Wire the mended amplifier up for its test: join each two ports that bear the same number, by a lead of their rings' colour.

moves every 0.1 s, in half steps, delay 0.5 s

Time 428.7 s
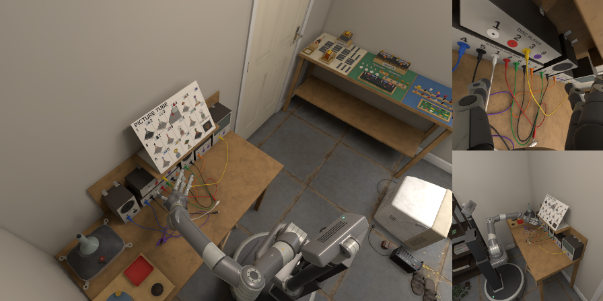C554 R453825418479556580554439558150t500413677i530625657m500586679r470624657e542780298

Rt500511498m500484499
Rt500513497m500488498
Rt500514495m500491497
Rt500514494m500493497
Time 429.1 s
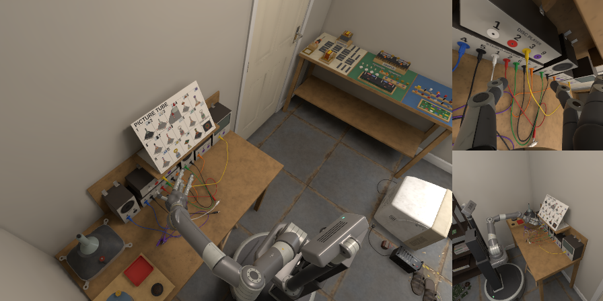C554 R453825418479556580554439558084t500447685i530625657m500555686r470624657e542780298

R501498501t500498492m500507492
R510490502499500501500t500494486m500504477
R524486505496498501500t500495481
R550500528487496504500t500498483m500499486
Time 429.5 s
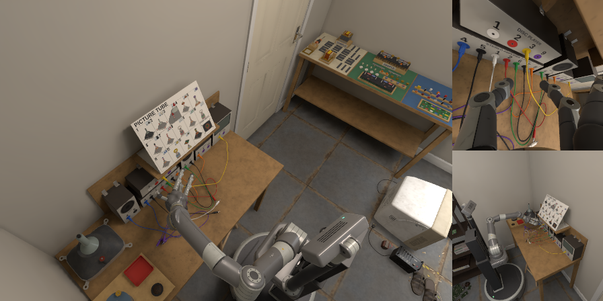C554 R453825418479557580554439558051t500460683i530625657m500534684r470624657e542780298

R571520554480494505500t500503489m500493496e535416541
R585536572476492506500t500503495m500488499e531412558
R589542576474490507500t500503499m500488500e529414573
R590542580474490505500t500504502m500488500e529414593
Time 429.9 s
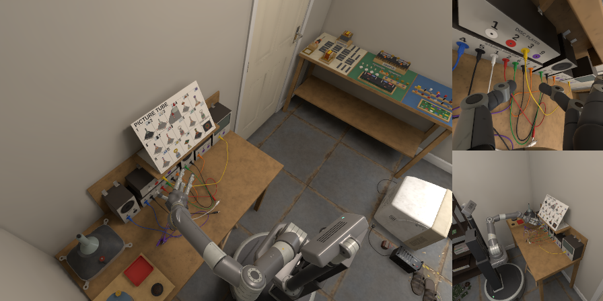C554 R455823419479557579554439558044t500465672i530625657m500532668r470624657e543779298

R591542582474490505500t500506502m500495500e529418612
R586542576473488503500t500513501m500495500e529428617
R585540572474488502500t500512500m500496500e525446616
R578540567479488501500t500507500m500499500e511466604
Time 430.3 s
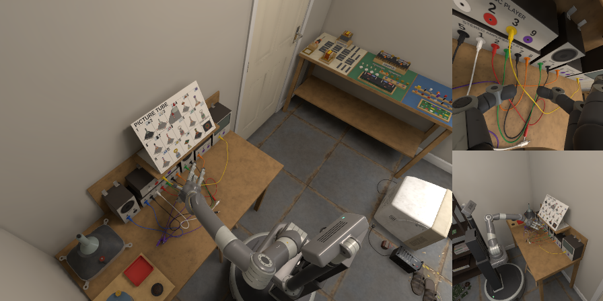C554 R470829431472567568553451570033t500468656i530625657m500525660r470624657e549763306

R568542560480488499500t500502497i500498501m500492496r500498502e493488590
R551540543483490499500t500502499i500499500m500499500r500501500e484500569
R529536525t500503500
R511524509497498500500t500506497i500498502m500491496r500498502
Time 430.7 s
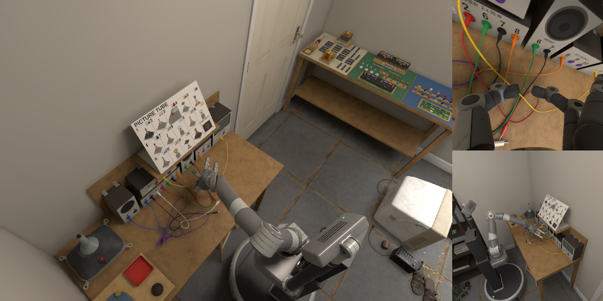C554 R489839448465579551547468582017t500476659i530625657m500516660r470624657e555745330

R504510502t500502500i500501499m500501500r500499500
Rm500503501r500501499
Rm500506503r500503497
Rt500500501
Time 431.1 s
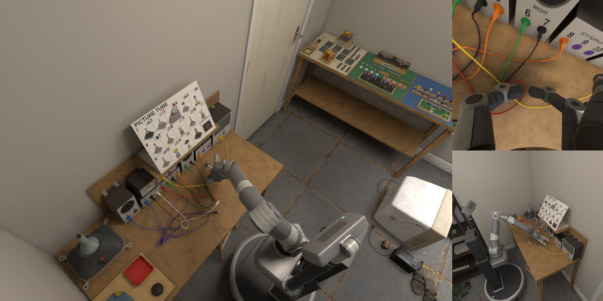C554 R502848459462584538541479589007t500481657i530623658m500512659r470625657e555741350

Ri500501500
hold
R497504503
R495510507
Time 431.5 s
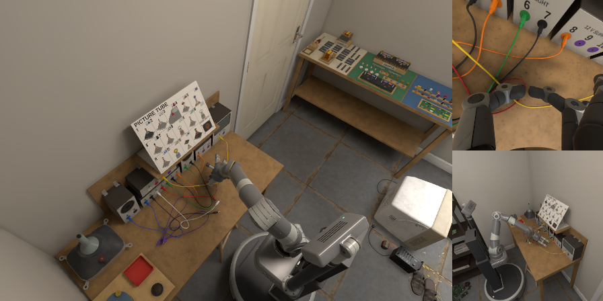C554 R503850460462585537541480589005t500484657i530624657m500512659r470621660e555741353

R494522514
R491532522
R489540524
R491544519
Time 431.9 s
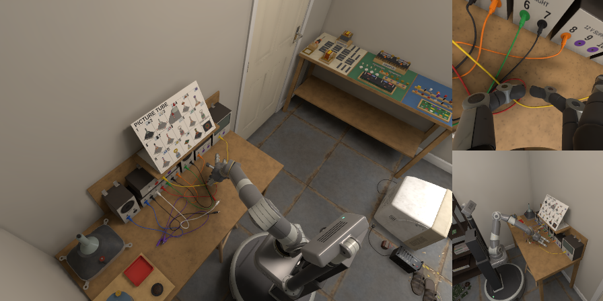C554 R503850460462585537541480589006t500484658i530626656m500514660r470622659e554741353

R494538511
R497526506
R503514503
R510504507
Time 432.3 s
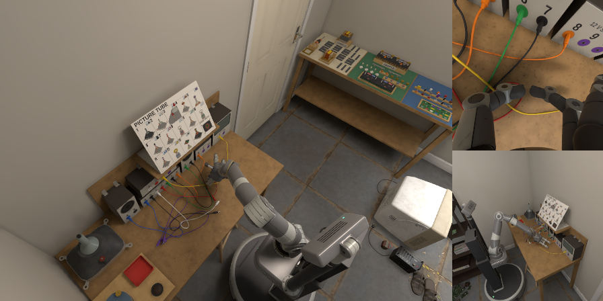C554 R501856464462585537541480589006t500484658i530625657m500514660r470622659e550744357

R518502516
R526502525
R534502534
R538502538e497506530
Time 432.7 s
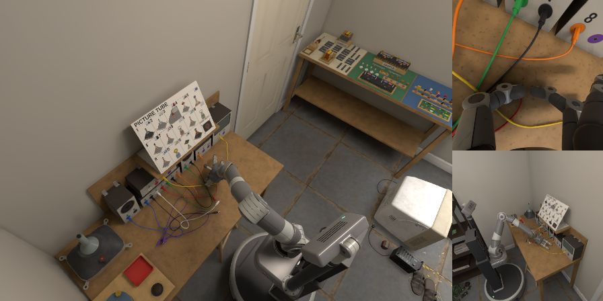C554 R500863466462585537541480589006t500484658i530625657m500514660r470622659e546747362

R541502541
R541502541t500500501
R539502540
R535502535
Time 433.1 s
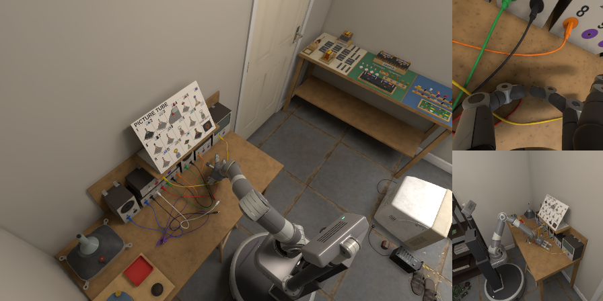C554 R504863470462585537541480589006t500484657i530625657m500514660r470622659e546747365

R529504528
R520504519
R512502510
hold
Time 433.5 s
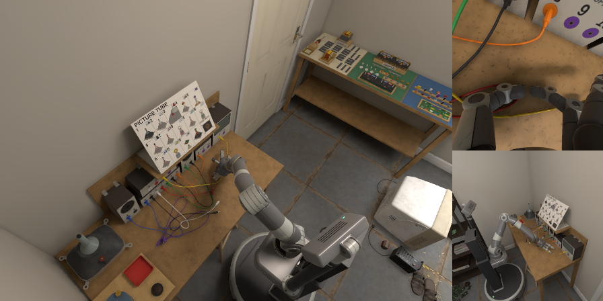C554 R512863478461585537541480589006t500484658i530625657m500514660r470622659e546748372

R503504503
hold
Rt500499501m500501500
R501498501t500492501m500507500
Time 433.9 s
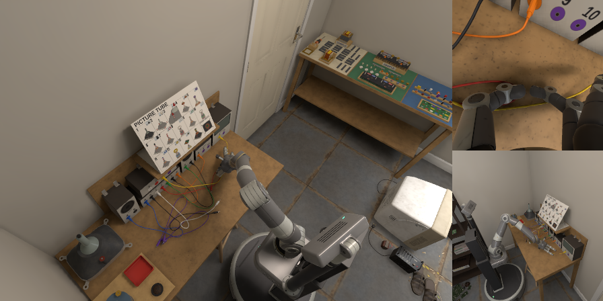C554 R517863483461585536541480589006t500484658i530625657m500514660r470622659e547748377

R501492501t500490501
R500476500t500490500
R500458500t500495500
R500450500t500500499
R500450500t500502500
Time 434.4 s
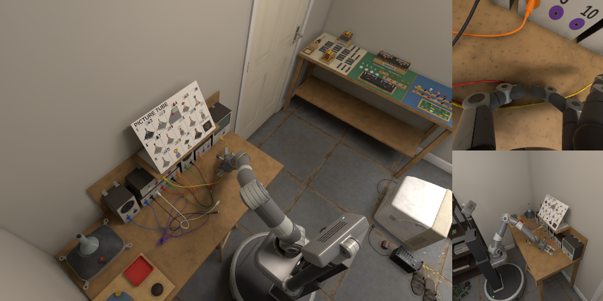C554 R517863484461585537541480589006t500484658i530625657m500514660r470622659e547748377

R500458500
R500472500
R500486500t500501500
hold
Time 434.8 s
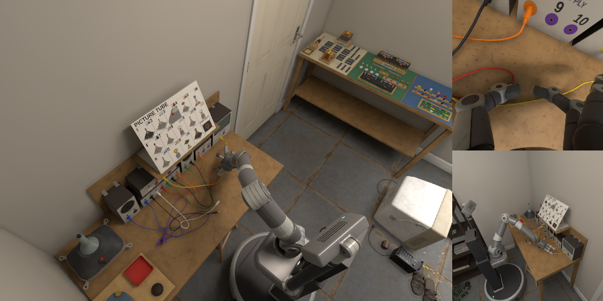C554 R518858484462585537541480589022t500475658i530625657m500520660r470622659e550746375

hold
R500498500
R499490493500502500500e496500487
R498482483500504500500
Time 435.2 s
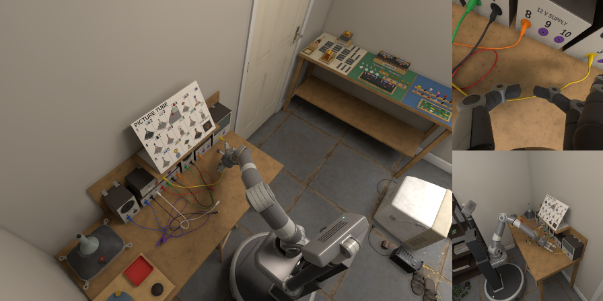C554 R518849484462585537541480589021t500476658i530625657m500521660r470622659e553743372

R492484456500508503500
R489490432500514506500e538472441
R488496419500514506500
R489502423498514504500
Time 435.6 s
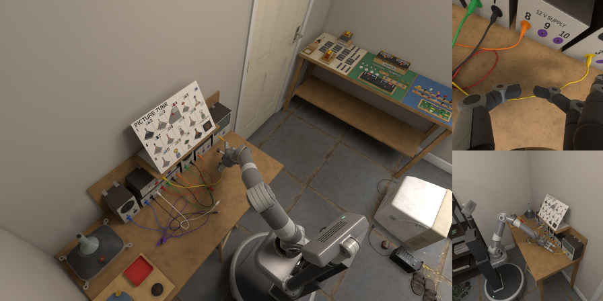C554 R518848484462585537541480589021t500477658i530625657m500521660r470622659e553743372

R489506426497514506500
R488504427498514504500
R490502427498514504500
R489502429498512504500e499514419
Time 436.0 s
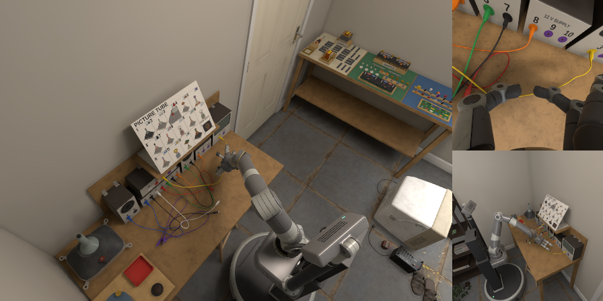C554 R516845472462584540548481586021t500477658i530625657m500521660r470622659e557739362

R488502424498512504500e486528402
R485504416500516506500e486540388
R485510427500514506500e491538408
R488516460500508503500e491524454
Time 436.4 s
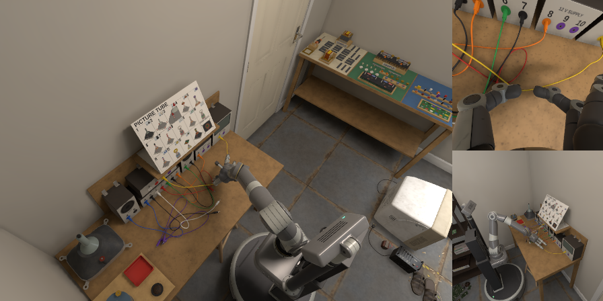C554 R514845456464583543558484580021t500477658i530625657m500521660r470622659e564736348

R492518488499504501500
hold
hold
hold
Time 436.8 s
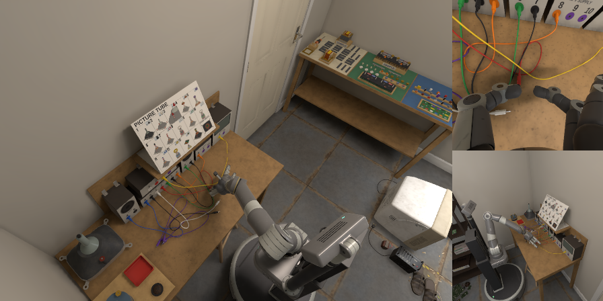C554 R511846439465581547567487573021t500477658i530625657m500521660r470622659e563742327

R501504501
R503510503
R504520507500502500500
R507530510
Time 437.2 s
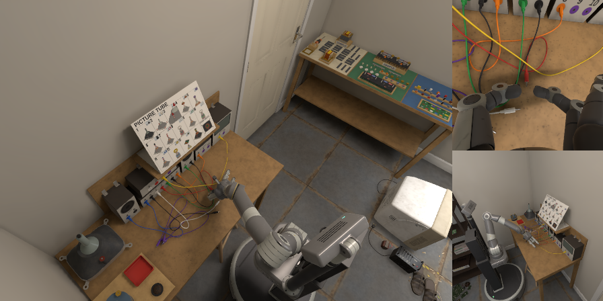C554 R510849435466581547570488571021t500477658i530625657m500521660r470622659e562745321

R508538512499502499500
R508542512499504499500
R504540507
R503534503
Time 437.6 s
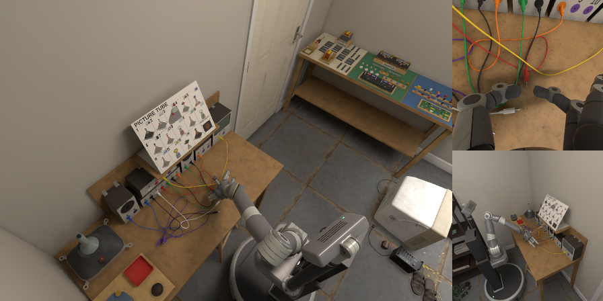C554 R510850436465581547570488571021t500477658i530625657m500521660r470622659e562744322

R501524501
R500514500
R496506496
R488502492
